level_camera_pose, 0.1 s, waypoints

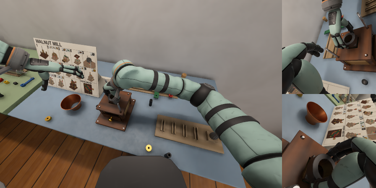R -136 380 268, 1 100 1, -87 0 49, 47, tips 15 10 105, 18 70 106, 3 69 107. L -298 273 255, 0 100 0, -86 0 -51, 81, tips 13 27 93, 17 -105 94, 3 -106 95. Base. Head 0 43. Camera 514, 0 80 60, 100 0 0
R466595317501600501413500549047t500500500i500500500m500500500 L426568314500600500414500449081t500500500i500500500m500500500 B500500500 E500500

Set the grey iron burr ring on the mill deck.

R466596317502600503412500548033t500512499i500492500m500494499 L426568314500600500413500451081 B500499500 E499499
